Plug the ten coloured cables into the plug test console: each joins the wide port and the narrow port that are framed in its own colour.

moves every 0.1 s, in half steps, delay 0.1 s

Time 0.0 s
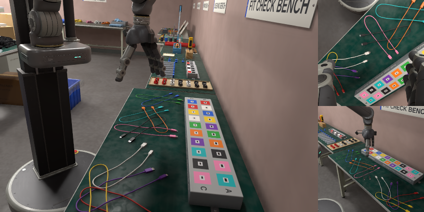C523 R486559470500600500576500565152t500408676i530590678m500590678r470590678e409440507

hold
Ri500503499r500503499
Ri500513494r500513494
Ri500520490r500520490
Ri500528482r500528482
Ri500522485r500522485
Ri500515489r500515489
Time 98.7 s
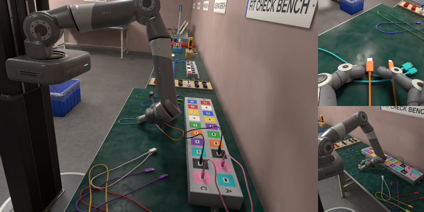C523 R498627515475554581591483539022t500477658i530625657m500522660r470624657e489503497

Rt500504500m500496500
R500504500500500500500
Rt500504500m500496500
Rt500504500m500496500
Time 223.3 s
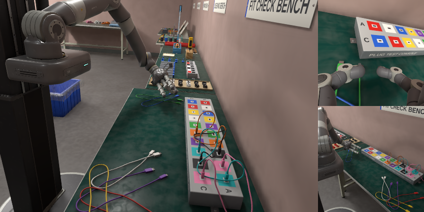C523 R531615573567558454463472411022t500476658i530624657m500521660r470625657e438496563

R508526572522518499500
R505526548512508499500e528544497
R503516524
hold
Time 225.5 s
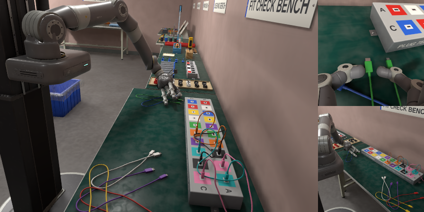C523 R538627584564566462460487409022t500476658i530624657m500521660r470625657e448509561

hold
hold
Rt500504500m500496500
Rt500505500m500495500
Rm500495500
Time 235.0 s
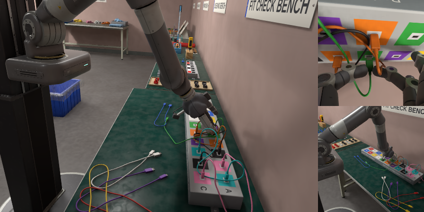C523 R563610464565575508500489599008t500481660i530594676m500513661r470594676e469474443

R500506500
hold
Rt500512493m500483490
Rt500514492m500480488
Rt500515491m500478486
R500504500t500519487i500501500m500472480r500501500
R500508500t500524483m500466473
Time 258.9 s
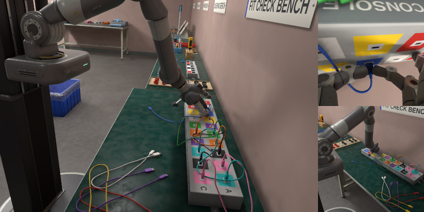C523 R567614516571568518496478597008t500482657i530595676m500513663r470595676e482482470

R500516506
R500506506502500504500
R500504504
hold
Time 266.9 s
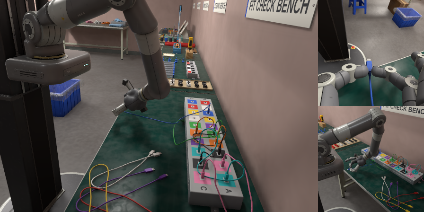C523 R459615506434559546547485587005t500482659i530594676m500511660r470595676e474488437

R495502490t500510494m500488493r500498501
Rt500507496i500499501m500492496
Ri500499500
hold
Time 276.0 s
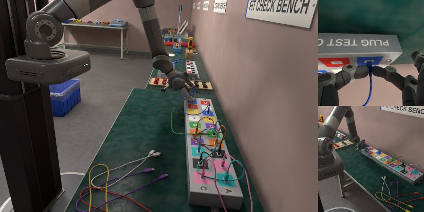C523 R552613552565575512498487599005t500483658i530595676m500512662r470595676e469474519

R465454486t500494500i500504498m500507500r500504498
R445436477t500487501i500516491m500515499r500516491
R432428468498500502500t500491500i500517491m500512499r500520489
R429430454490494507500i500516490m500508499r500517490
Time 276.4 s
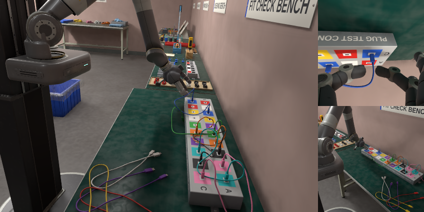C523 R542602549565575512498487599023t500475658i530603672m500522661r470603671e463464515

R431442444483488513500i500515489r500515490e421428488
R451466450481484517500i500511491r500511492
R474486461481484517500i500509492
R484496465481484519500i500505496r500503497
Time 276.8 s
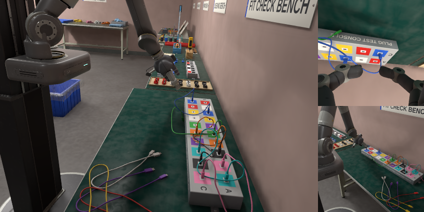C523 R530592538557582509488498599032t500471658i530621660m500527661r470623659e448449511

R484494465483482519500
R486496455481472523500r500502498
R489502441480464531500r500504496
R490506430484456537500e513514513
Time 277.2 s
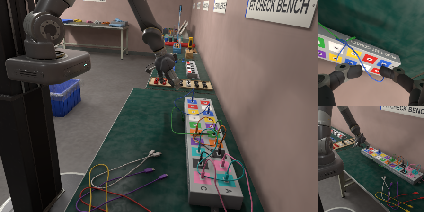C523 R526591529542591506469508595032t500471658i530625657m500527661r470622660e441447517

R492512422488450539500e541516480
R496516418498446534500e560520459
R498520420508444530500e569526446
R500520424515442525500e573532440
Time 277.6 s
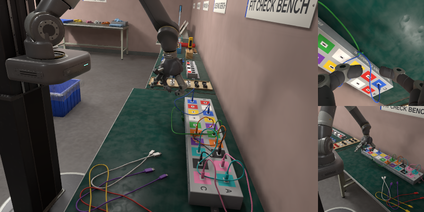C523 R523594510510599514429497571032t500471658i530624657m500527661r470622660e452452510

R502522426521442519500e573540434
R503526434527444511500e568540424
R501528442528448505500i500500499
R500530456524460499500
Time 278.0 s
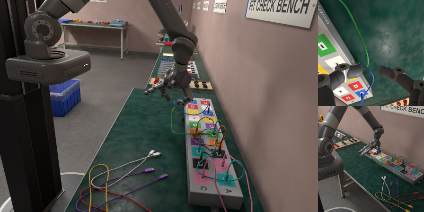C523 R523600496491595531407480532032t500471658i530624658m500527661r470622660e467461495

R501534472516476497500i500501499
R499526486508490498500i500505496
Ri500505496
R500500498500500500500i500503497
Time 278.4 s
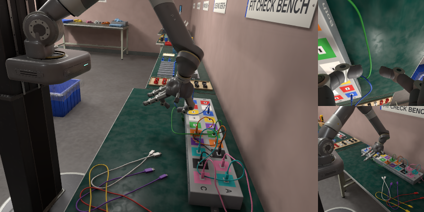C523 R523605492488592537404480519032t500471658i530624658m500527661r470622660e472465488

hold
hold
R498510502i500503497
R496522506
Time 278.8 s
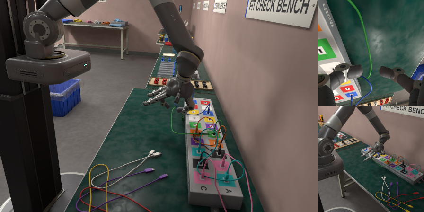C523 R523605492488592537404480519032t500471658i530622659m500527661r470622660e472465488

R494528508
R494526508
R496522506i500503497
R498516504
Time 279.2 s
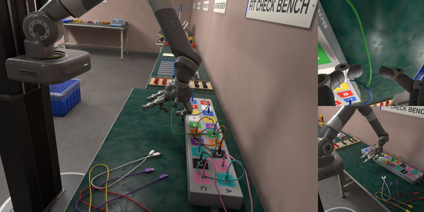C523 R522611493488592537404479519032t500471658i530623659m500527661r470622660e474468489

R498510502
hold
hold
Rt500505500i500502498m500494500r500503497
hold
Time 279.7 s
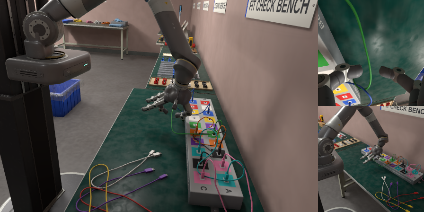C523 R522613494488592537404479519032t500471658i530622659m500527661r470622660e475470489

hold
Rt500503500i500503497m500494500
Rt500503500m500494500
Rt500503500m500494500
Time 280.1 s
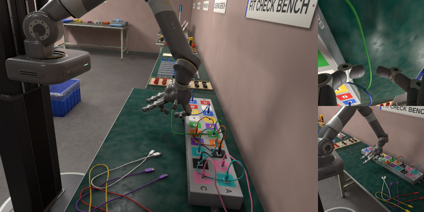C523 R522613494488592537404479519021t500476658i530621660m500520661r470621660e475470489

Rt500504500m500494500
Rt500504500m500494500
Rt500504500m500494500
Rt500505499m500494499
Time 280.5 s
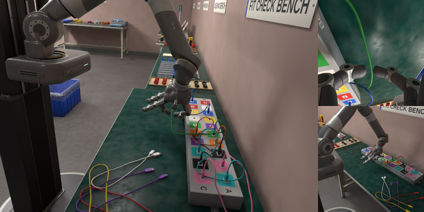C523 R522613494488592537404479519010t500479658i530621661m500513661r470621660e475470489

Rt500505499m500494499
Rt500505500m500494500
Rt500505500m500495500
Rt500505500m500495500
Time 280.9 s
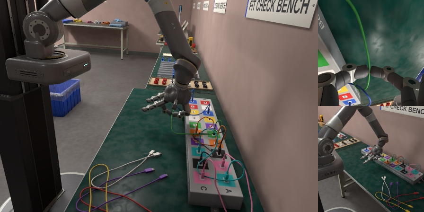C523 R522613494488592537404479519001t500483658i530621661m500507660r470621660e475470489

Rt500503498m500496497r500503497
Rt500505496i500501499m500492495r500501499
Rt500507495i500497503m500489493r500496503
Ri500493505r500493505
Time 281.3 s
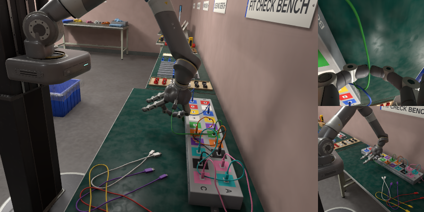C523 R522613494488592537404479519000t500484659i530620661m500507661r470620661e475470489

R498498496i500492506r500493506
R497498490i500492506r500496503
R495498482i500492505r500498501
R491498476i500493504
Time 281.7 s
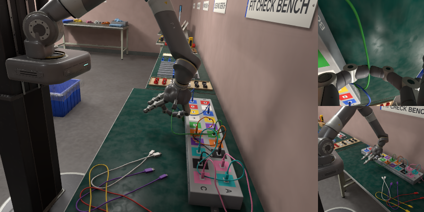C523 R521612493488592537404480519000t500485658i530612667m500507661r470611669e475469488

R489496473i500497502r500497502
R486496467i500495503r500495503
R482494463i500494503
R476494459i500497502r500497502
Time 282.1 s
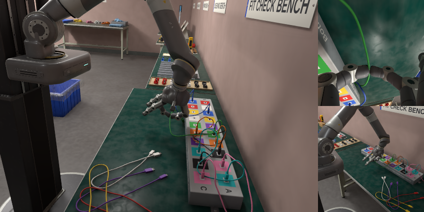C523 R519612486488592537404480519000t500485658i530605672m500507661r470606671e474468485

R470492456i500497501r500497501
R465492452i500497501
R462492454i500498501
R462492458i500497501r500496502
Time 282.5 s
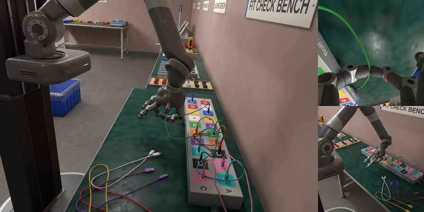C523 R513610477488592537404480519000t500485658i530600674m500506661r470602673e472466481

R462492464i500496501r500495503
R464494468i500497501
R469494474i500497501r500497501
R471496478r500499500
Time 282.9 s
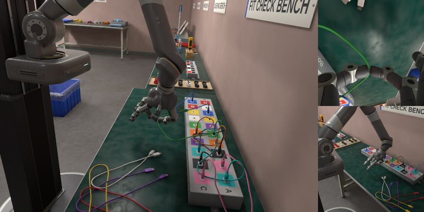C523 R504608468488592537404480519000t500485658i530596675m500506661r470597676e469462476

R479496483
R492498492r500498500
hold
R500500502
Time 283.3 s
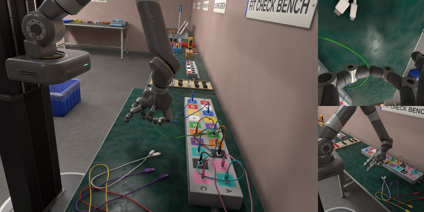C523 R500608465488592537404480519000t500485658i530595676m500506661r470596676e468461475

hold
hold
R498502500
R488506503
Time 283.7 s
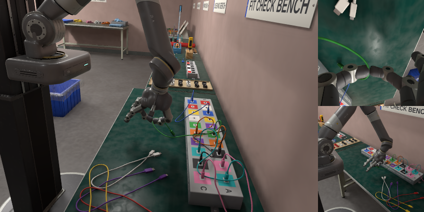C523 R500608465488592537404479519000t500485658i530595676m500506661r470594676e468461475

R476510507
R468516510500504500500
R465524514500508500500
R461534518500510500500
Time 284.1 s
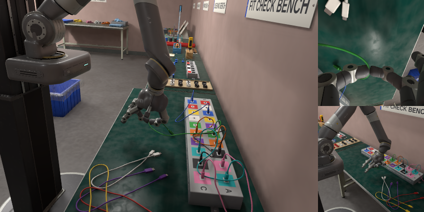C523 R495610467488592537404480520000t500485658i530595676m500506661r470594676e468461475

R459540520500512500500
R465544518500514500500
R473544515500512500500
R483540511500508500500
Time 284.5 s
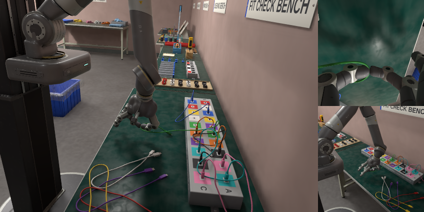C523 R487619471492592538407480529000t500485658i530595676m500506661r470594676e470463473

R490534509
R494528504
R496520502
R500510500
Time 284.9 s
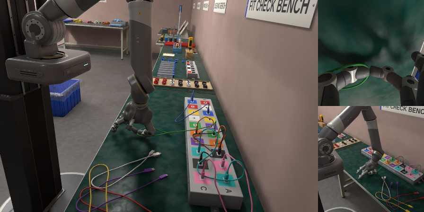C523 R484627473493592539408479532000t500485658i530595676m500506661r470594676e474469470

hold
R500500500
hold
Rt500506497m500491495r500501500
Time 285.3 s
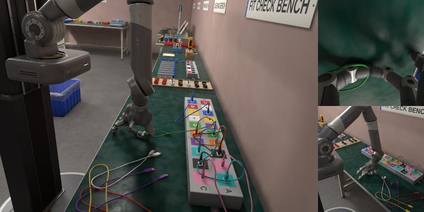C523 R484628473493592538408480532000t500485658i530595676m500506661r470594676e475470470

Rt500502498i500508496m500497497r500508497
Rt500495499i500517491m500509499r500520489
Rt500490500i500525484m500516500r500522487
Rt500489500i500517489m500517500r500519487
Rt500490500i500514490r500514489
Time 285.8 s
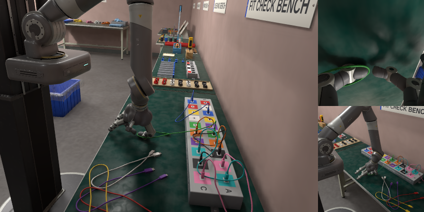C523 R484628473493592538408480532013t500480658i530613666m500516660r470614666e475470470

Rt500493500m500505500
Rt500495500i500506495
Ri500502498
hold
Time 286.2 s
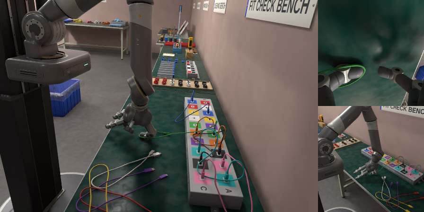C523 R484628473493592538408480532028t500472657i530624658m500524660r470624657e475470470

Rt500499501i500503497
hold
R500498500t500500501
R500484498t500501501
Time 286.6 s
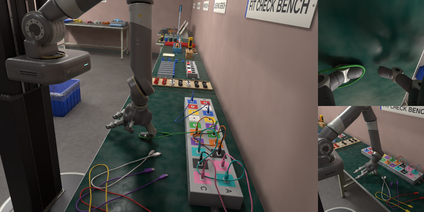C523 R484628473493592538408480532029t500471657i530622659m500524660r470624657e475470470

R500468494t500502501
R502460492t500503500
R502460494
R502462494
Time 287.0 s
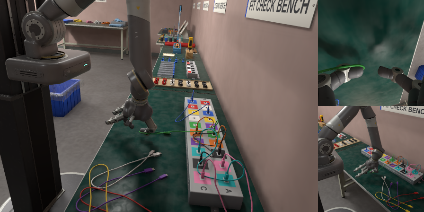C523 R485621472493592538408480532027t500473658i530622659m500524660r470624657e471465471

R500464494
R500478496
hold
hold
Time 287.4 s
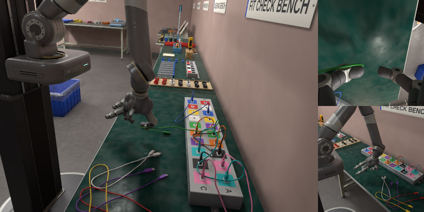C523 R485615471493592538408480532027t500474658i530623659m500524660r470624657e467459473

hold
hold
hold
R528496507i500502498m500499500
R555492513500504502500t500502499i500501499m500496499r500498502
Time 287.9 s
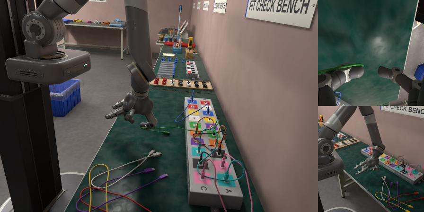C523 R485615471493592539408480532027t500474658i530623659m500524660r470624657e467460473

R555492515506522506500t500502500i500502498m500498500r500501500
R543490512513542511500t500501499m500498499r500500501
R530488504519556515500t500501500m500500501r500501499
R522490503521562517500m500498499r500499501
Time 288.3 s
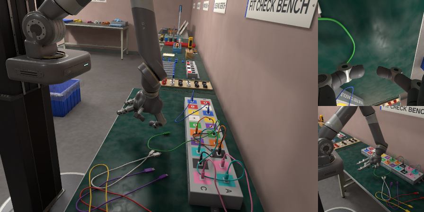C523 R497613474496589545419471550023t500475658i530621660m500521659r470624657e469462471

R514494503521564519500t500503499i500499500m500495498r500496504
R512496503523564521500t500501500i500504496m500501500r500500499
R510496501523564521500m500502501r500501499
R508496502523562521500i500506494
